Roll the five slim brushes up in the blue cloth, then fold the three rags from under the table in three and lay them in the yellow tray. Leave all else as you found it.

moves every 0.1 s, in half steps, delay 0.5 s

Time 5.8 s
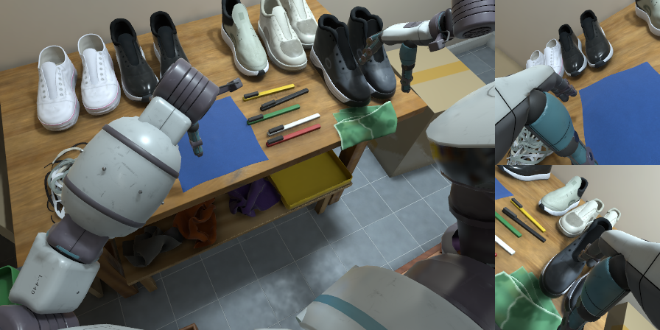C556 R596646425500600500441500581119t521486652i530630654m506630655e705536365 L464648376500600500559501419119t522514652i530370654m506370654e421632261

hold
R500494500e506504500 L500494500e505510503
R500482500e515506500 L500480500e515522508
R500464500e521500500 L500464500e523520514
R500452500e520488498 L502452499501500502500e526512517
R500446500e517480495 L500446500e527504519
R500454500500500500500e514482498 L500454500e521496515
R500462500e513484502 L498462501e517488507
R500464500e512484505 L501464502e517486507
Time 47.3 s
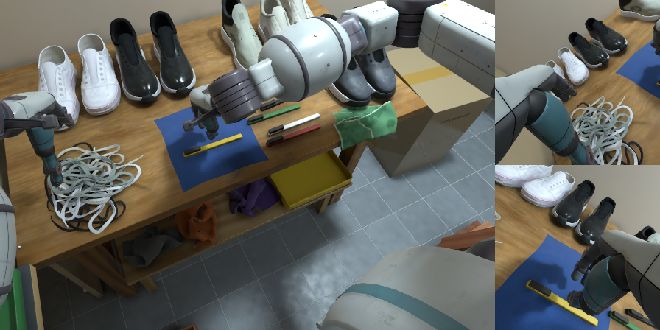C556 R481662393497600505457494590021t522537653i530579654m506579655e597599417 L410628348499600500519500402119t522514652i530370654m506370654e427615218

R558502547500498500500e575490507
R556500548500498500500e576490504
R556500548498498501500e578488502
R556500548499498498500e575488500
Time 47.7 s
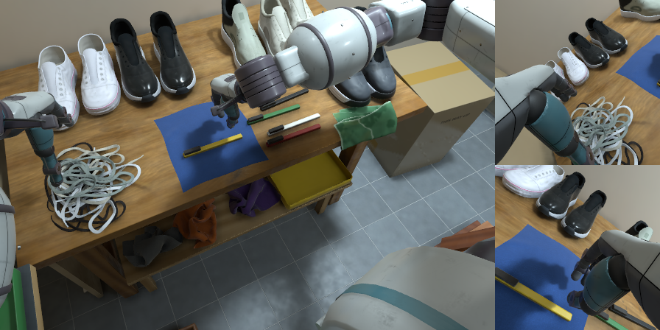C556 R492662401498600505455494589021t522537653i530579654m506579655e609598419 L410628348499600500519500402119t522514652i530370654m506370654e427615218

R558502547499498498500e572488497
R556508546500498500500e574490495
R551516543500498500500
R533526526500498500500
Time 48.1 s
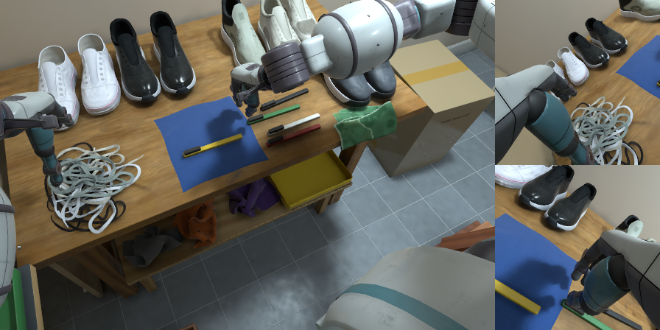C556 R504662411497600505454494589021t522537653i530579654m506579655e625595421 L410628348499600500519500402119t522514652i530370654m506370654e427615218

R511528509
R500520500
hold
hold
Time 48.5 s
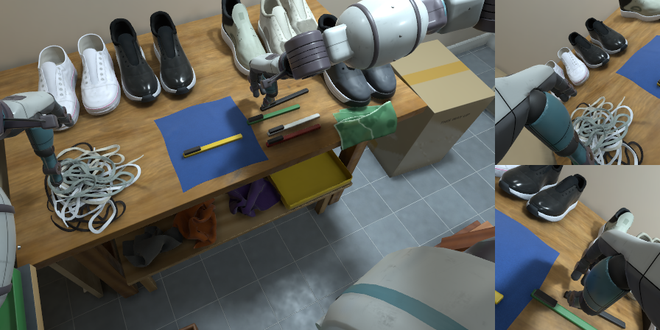C556 R517664422498600505452495588021t522537653i530579654m506579655e644593419 L410628348499600500519500402119t522514652i530370654m506370654e427615218

hold
R499508498
R499518498
R499522498
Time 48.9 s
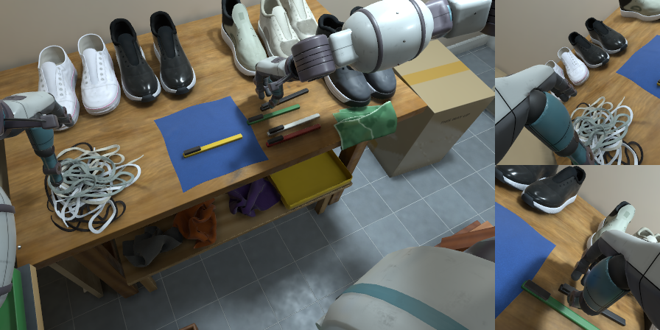C556 R519668423498600505452495587021t522537653i530579654m506579655e645595419 L410628348499600500519500402119t522514652i530370654m506370654e427615218

R500520500
hold
hold
R499500498
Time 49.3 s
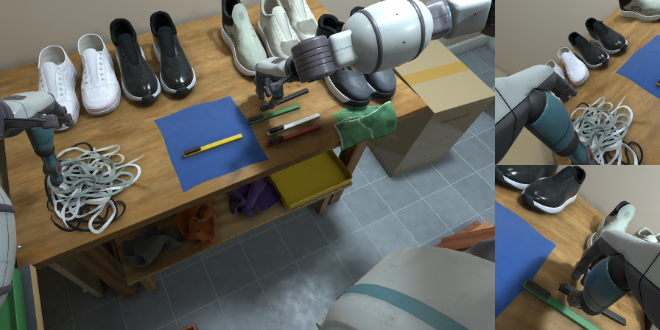C556 R519669423498600505452495587021t522537653i530579654m506579655e645595419 L410628348499600500519500402119t522514652i530370654m506370654e427615218

hold
hold
hold
hold
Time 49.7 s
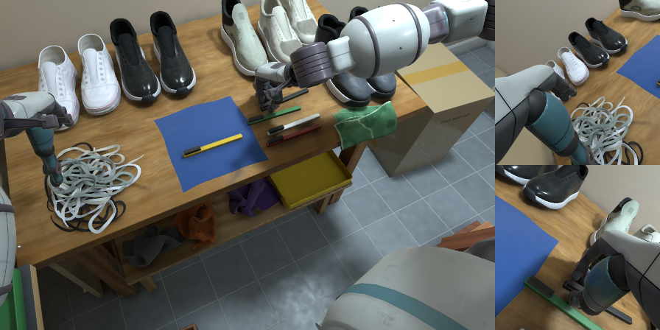C556 R519672423498600505452495587021t522537653i530579654m506579655e645597418 L410628348499600500519500402119t522514652i530370654m506370654e427615218

Rt500503500i500497500m500496500
Rt500505500i500496500m500495500
Ri500496500m500495500
Rt500504500i500496500m500495500
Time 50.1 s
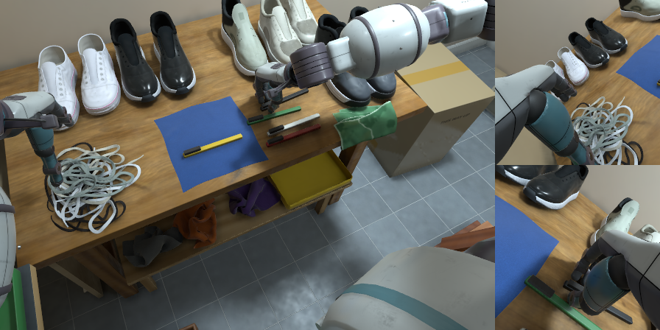C556 R519672423498600505452495587021t522537653i530579654m506579655e645597418 L410628348499600500519500402119t522514652i530370654m506370654e427615218

Rt500504500i500496500m500495500
Ri500495500m500494500
Rt499499500i500495500m500500499
Rt500504499i500498499m500498499
Rt501510497i499496498m500497498
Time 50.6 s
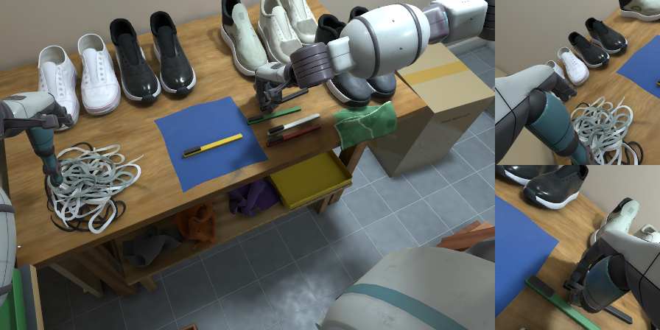C556 R519672423498600505452495587012t522542653i530575654m506574655e645597418 L410628348499600500519500402119t522514652i530370654m506370654e427615218

Rt501516495i499494497m500495498
Ri500493497
Ri500492497m500495498
hold
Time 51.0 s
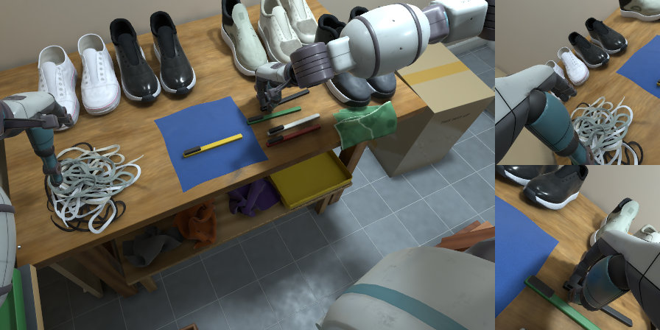C556 R519672423498600505452495587009t522542654i530571655m506571655e645597418 L410628348499600500519500402119t522514652i530370654m506370654e427615218

hold
hold
hold
R500494500e501490502
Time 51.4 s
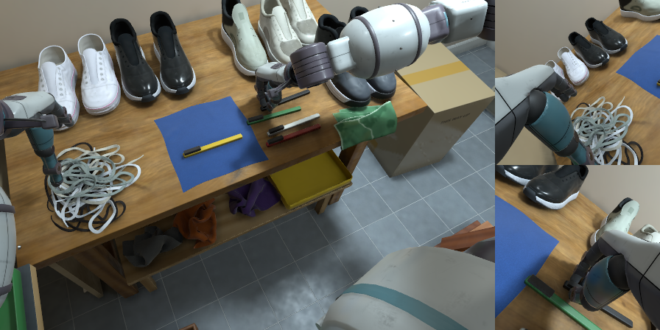C556 R519672423498600505452495587006t522544653i530571654m506571654e645597418 L410628348499600500519500402119t522514652i530370654m506370654e427615218

R501488502
R501486502
R500486500
R500476500
R497468497
R481466487
R465470475498502501500e461490508
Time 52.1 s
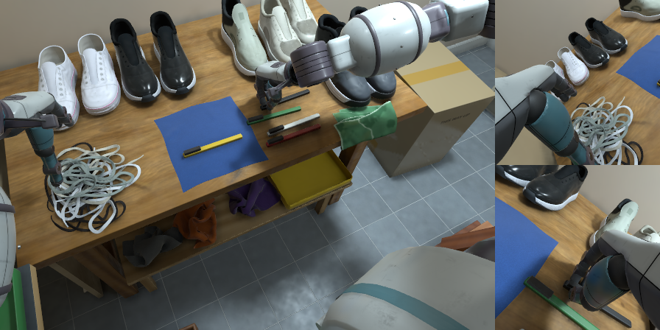C556 R519670423498600505452495587006t522544653i530571654m505571654e645596419 L410628348499600500519500402119t522514652i530370654m506370654e427615218

R452482466e444496508
R447494462500502500500e437506506
R446500460501502502500e434512503
R446500460499502502500e435514501
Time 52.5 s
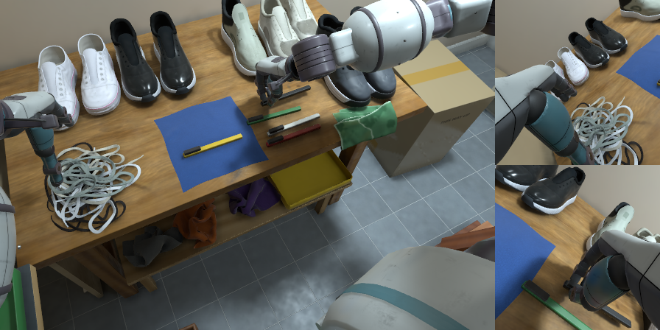C556 R519666423498600505452495587006t522544653i530571654m505571655e645594419 L410628348499600500519500402119t522514652i530370654m506370654e427615218

R446500460499502502500e437512500
R446500460499502502500e437510498
R446500460501502502500e436510496
R446500460501502502500e433512493
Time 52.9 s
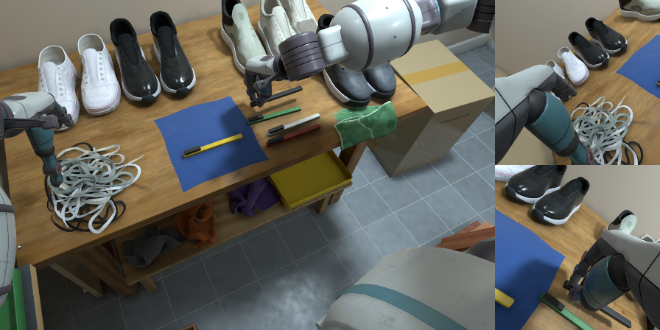C556 R508662415497600504453495588006t522544653i530571654m505571655e631594421 L410628348499600500519500402119t522514652i530370654m506370654e427615218

R446500460499502502500e433510491
R446500460499502502500e436512490
R446500460499502502500e436510488
R446500460499502502500e435510486
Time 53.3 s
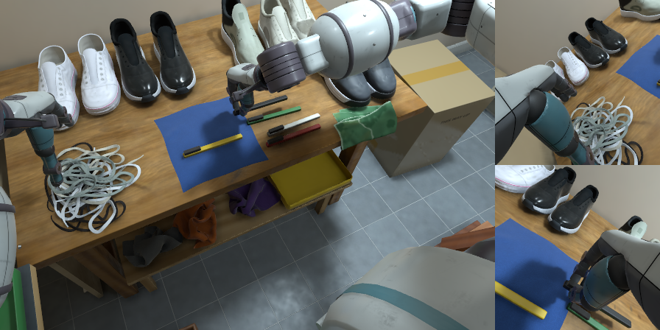C556 R498662408495600503454495589006t522544653i530571654m505571655e621596421 L410628348499600500519500402119t522514652i530370654m506370654e427615218

R446500460501502502500t500513496m501494497e435510484
R446500460501502502500e436510482
R446500460499502502500e437508479
R449500463499502502500e439506478
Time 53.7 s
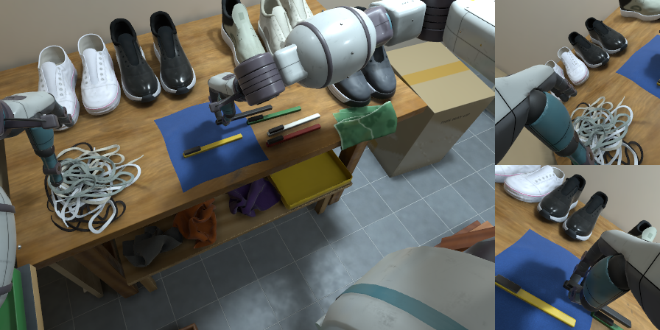C556 R486662400494600503456495590006t522544653i530571654m505571654e607599419 L410628348499600499519500402119t522514652i530370654m506370654e427615218

R460500470501502502500
R471500479501502502500
R484498490
hold
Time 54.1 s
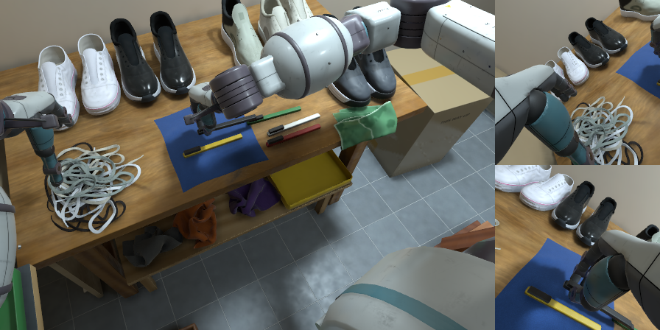C556 R475662391493600503457495590006t522544653i530571654m506570654e593601416 L410628348499600500519500402119t522514652i530370654m506370654e427616218

hold
hold
R499506498
R499510498
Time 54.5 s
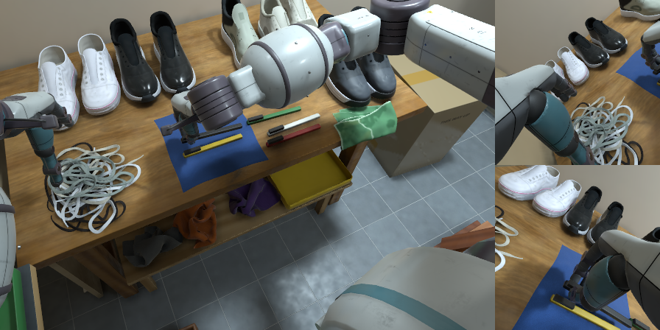C556 R465662385492600502459495591006t522544653i530571654m506570654e583602412 L410628348499600500519500402119t522514652i530370654m506370654e427615218

R500514500500498500500
R500516500
R502518499500498500500
R501518498
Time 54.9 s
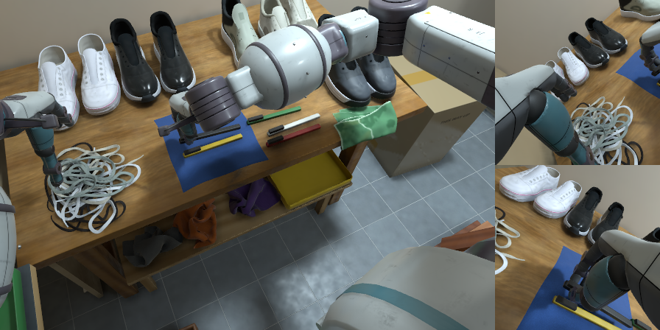C556 R465662384492600502459494591006t522544653i530571654m506570654e583602412 L410628348499600500519500402119t522514652i530370654m506370654e427615218

R500514500
R500510500
hold
hold
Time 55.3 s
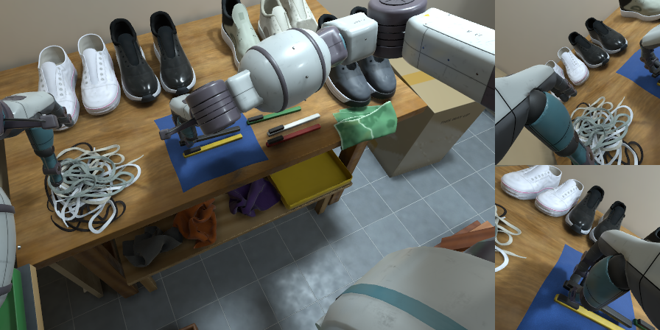C556 R465665384492600502458494591006t522544653i530571654m506570654e583604412 L410628348499600500519500402119t522514652i530370654m506370654e427615218

hold
Rt500507498i500496499m500497499
Rt500501500i500499500m500499500
Rt500499500i500501500m500501500
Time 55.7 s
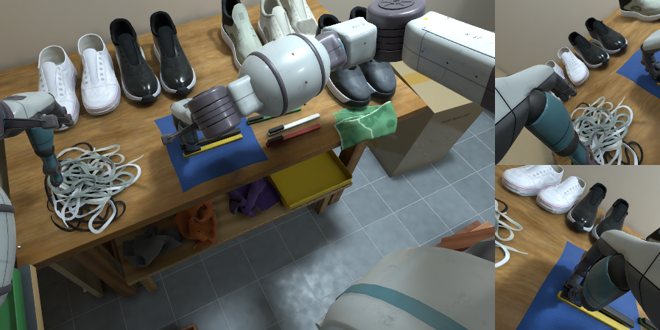C556 R465668384492600502458495590006t522544653i530571654m506570654e583606411 L410628348499600500519500402119t522514652i530370654m506370654e427615218

hold
Rt500499500i500501500m500501500
Ri500501500m500501500
Rt500495500i500505500m500506500
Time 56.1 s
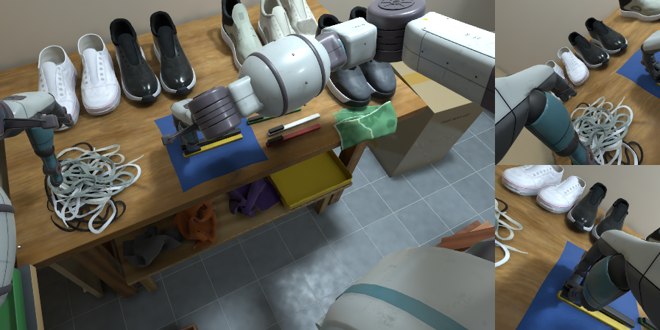C556 R465668384492600502458494590007t522544653i530571654m506570654e583606411 L410628348499600500519500402119t522514652i530370654m506370654e427615218

Rt500493500i500506500m500507500
Ri500504500m500505500
Rt499495500
hold
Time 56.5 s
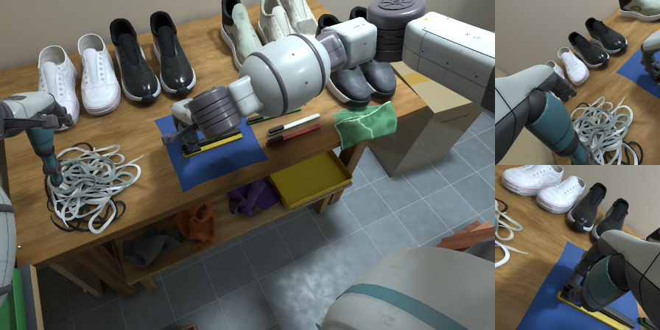C556 R465668384492600502458494591010t522542653i530573655m506572654e583606411 L410628348499600500519500402119t522514652i530370654m506370654e427615218

hold
hold
hold
Rt499500500
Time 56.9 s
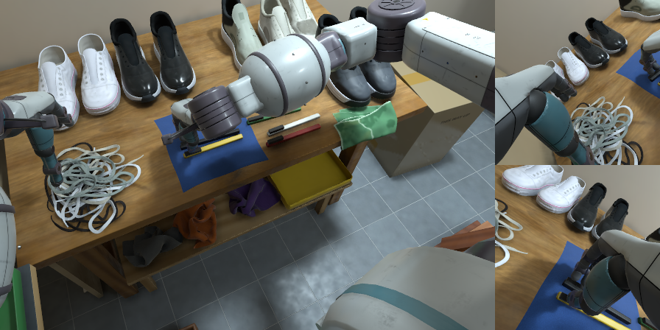C556 R465668384492600502458495591021t522537653i530578654m506578654e583606411 L410628348499600500519500402119t522514652i530370654m506370654e427615218

R500492500t500501500
R501474502e500480506
R516466510t500502500e514474512
R540472523499500498500e539478520
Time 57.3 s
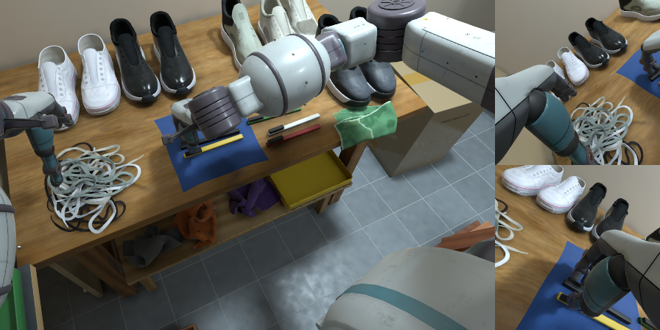C556 R465668384492600502458495591023t521535653i530578654m506578654e583606411 L410628348499600500519500402119t522514652i530370654m506370654e427615218

R561484536501502498500e559486522
R569494542501504498500t500501500e565486522
R571500541501504496500
R571502541
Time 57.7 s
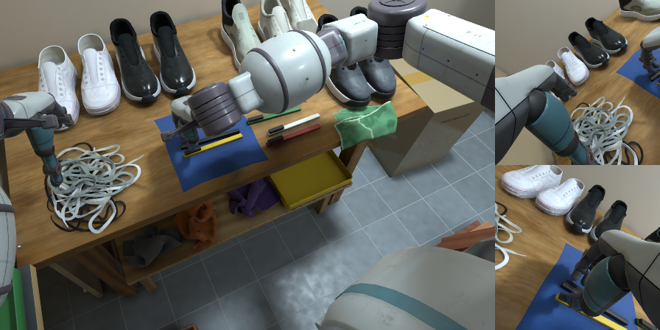C556 R466664385492600502458494590022t521536653i530578654m506578654e584603413 L410628348499600500519500402119t522514652i530370654m506370654e427616218

R568500540501502496500e572492516
R568500540501504496500e569486515
R569498542501504496500e568486511
R571500541501504496500e574488509
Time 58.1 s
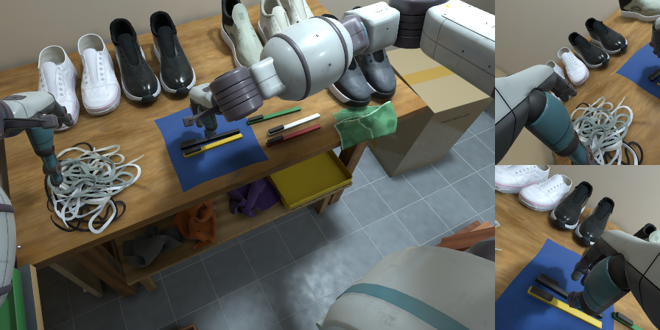C556 R478661392493600503459494591021t521537653i530578654m506578654e594600416 L410628348499600500519500402119t522514652i530370654m506370654e427615218

R568506540e573492505
R563516537501504498500e568496503
R548524527
R523530514
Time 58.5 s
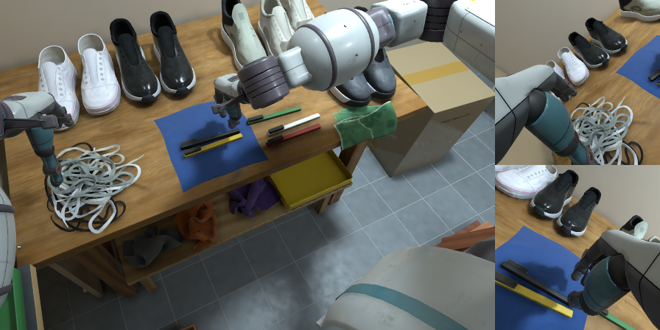C556 R495661401496600504461495592021t521537653i530578654m506578654e613598420 L410628348499600500519500402119t522514652i530370654m506370654e427615218

R505528503
R500516500
hold
hold
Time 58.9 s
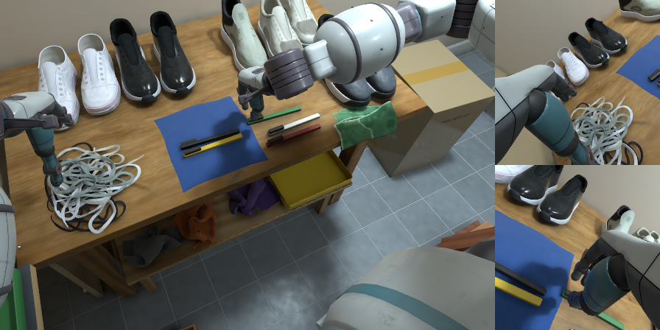C556 R508663408497600505463495593021t521537653i530578654m506578654e625597421 L410628348499600500519500402119t522514652i530370654m506370654e427615218

hold
R498508501499502498500
R498516499
R499520498500504500500
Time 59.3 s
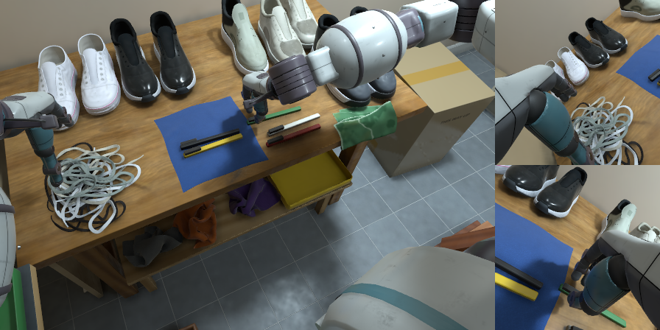C556 R509668409498600505464495593021t521537653i530578654m506578654e628599420 L410628348499600500519500402119t522514652i530370654m506370654e427615218

R499518498
R500512500
R500504500
hold
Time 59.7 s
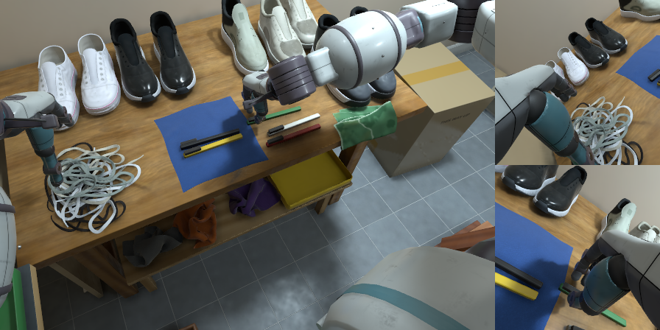C556 R509669409498600505464495593021t521537653i530578654m506578654e628599420 L410628348499600500519500402119t522514652i530370654m506370654e427615218

hold
Rt500503500i500497500m500497500
Rt500504500i500496500m500495500
Rt500504500i500495500
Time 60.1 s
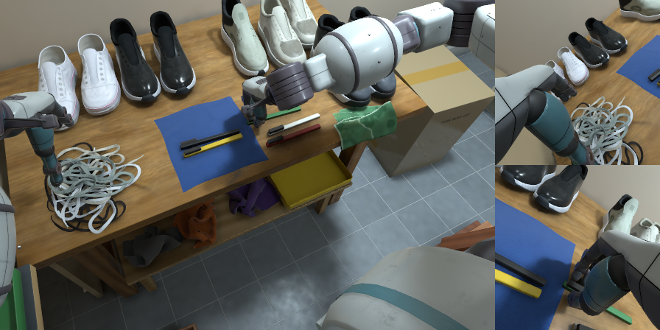C556 R509672409498600505466495594021t521537653i530578654m506578654e627602419 L410628348499600500519500402119t522514652i530370654m506370654e427615218

Rt500504500i500495500m500495500
Rt500503500i500495500m500495500
Rt500503500i500495500m500495500
Rt500502499i500499499m500500499
Rt501507498i500496498m500499499
Rt501513496i500494497m500498498
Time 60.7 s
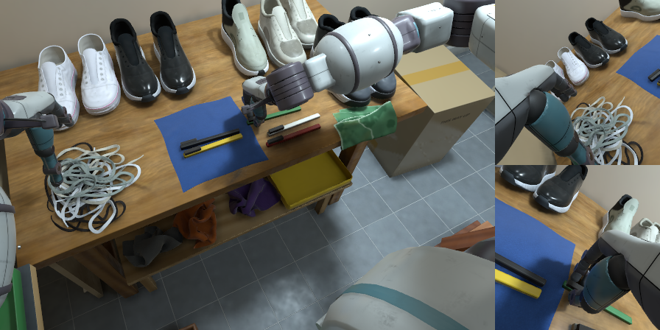C556 R509672409498600505466495594013t521541653i530575655m506574654e627602419 L410628348499600500519500402119t522514652i530370654m506370654e427615218

Rt501513496i499492497m500496498
Ri499492497m500495498
hold
hold
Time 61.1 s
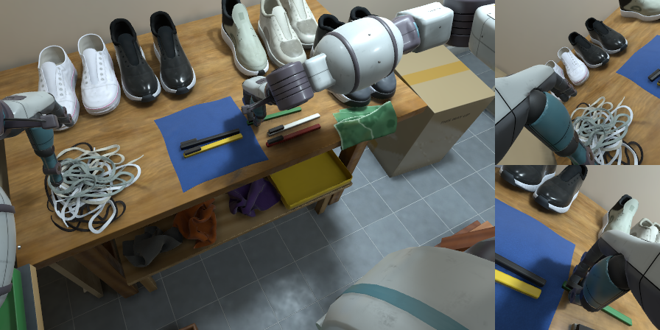C556 R509672409498600505466495594009t521542653i530571655m506571654e627602419 L410628348499600500519500402119t522514652i530370654m506370654e427615218

hold
hold
hold
R500494500e497490503
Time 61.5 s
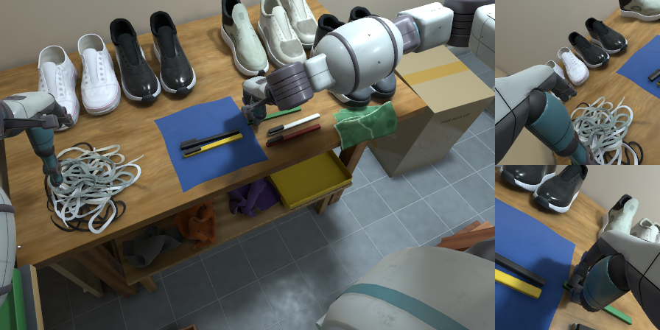C556 R509672409498600505466495594006t521544653i529571654m506571654e627602419 L410628348499600500519500402119t522514652i530370654m506370654e427615218

R500488500
R500484500
R500484500
R500478500
R496472499
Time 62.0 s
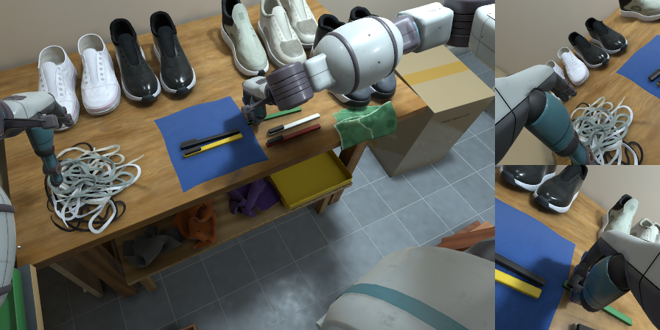C556 R509672409498600505466495594006t521544653i529571654m506571654e627601420 L410628348499600500519500402119t522514652i530370654m506370654e427615218

R475472495500502500500
R452480487500504500500e444494500
R439490485e432500497
R437496483502504499500e427502495
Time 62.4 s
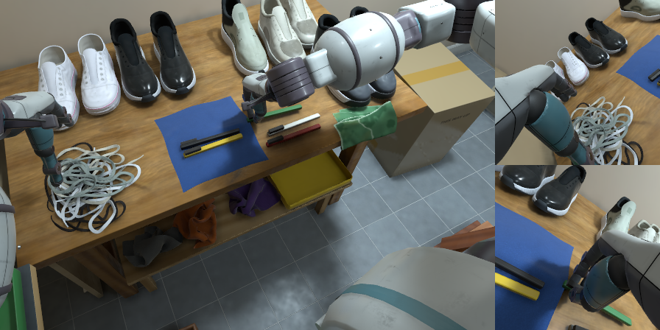C556 R509669409498600505466495594006t521544653i529571654m506571654e627600420 L410628348499600500519500402119t522514652i530370654m506370654e427616218

R439500483e429506492
R439500483500504500500e430506490
R439500485e436506488
R439500483500502500500e435506486
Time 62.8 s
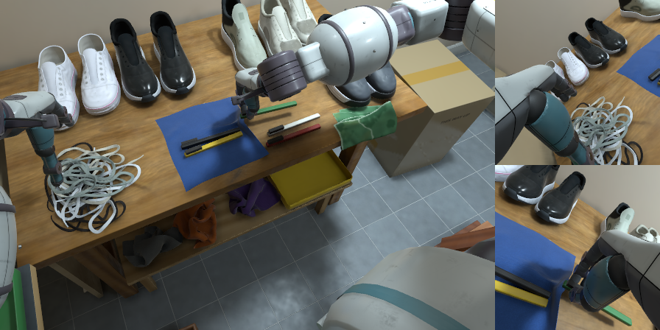C556 R503664407498600505467495594006t521544653i529571654m506571654e622598420 L410627348499600500519500402119t522514652i530370654m506370654e427616218

R439500483500502500500e435506484
R437500483501504502500e436506482
R437498485502504501500e435504480
R439500483e437504479
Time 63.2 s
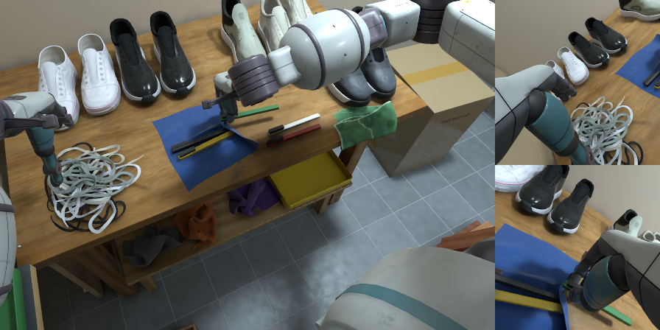C556 R488664404499600505470495595006t521544653i529571654m506571654e603599418 L410628348499600500519500402119t522514652i530370654m506370654e427615218

R440502482500502500500e441506478
R441500484500504500500e443502477
R452500487e454500480
R468500491
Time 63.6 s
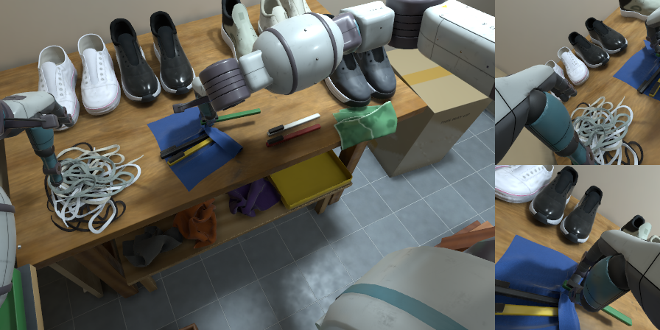C556 R476663401499600505472495596006t521544653i529571654m506571654e593600416 L410628348499600500519500402119t522514652i530370654m506370654e427615218

R484500496
hold
R500500500501500502500
hold
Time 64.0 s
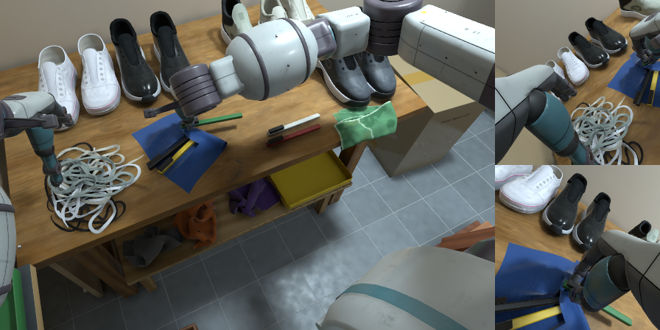C556 R463664398499600505474495596006t521544653i529571654m506571654e579601411 L410628348499600499519500402119t522514652i530370654m506370654e427615218

hold
hold
R500504500
R500512500
